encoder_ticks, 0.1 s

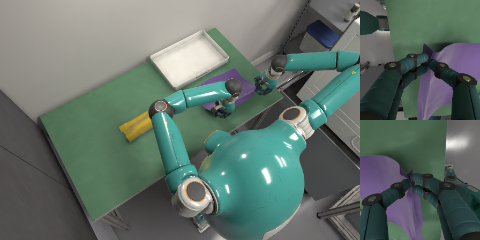R joints 58 115 -62 138 94 -63 -135, 280 -388 98, 7 -1 -100, -100 5 -7, 1, tips 0 -23 144, 12 -6 144, -12 -6 144. L joints 100 9 -74 97 -95 90 106, 291 -148 99, 6 -1 -100, 100 -5 6, 0, tips 0 22 144, 12 6 144, -12 6 144. Torso joints 480. Base. Camera -69 371 1201, 36 -27 -89, -57 -82 2
2706,3361,1340,3619,3118,1329,508,1,0,-23,144,12,-6,144,-12,-6,144,3186,2150,1210,3154,967,3074,3248,0,0,22,144,12,6,144,-12,6,144,480,0,0,2048

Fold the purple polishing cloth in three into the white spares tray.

2766,3389,1368,3611,3174,1295,488,0,0,-17,142,12,-8,143,-12,-8,143,3231,2168,1243,3153,984,3102,3241,0,0,17,143,12,8,143,-12,8,143,480,0,0,2048
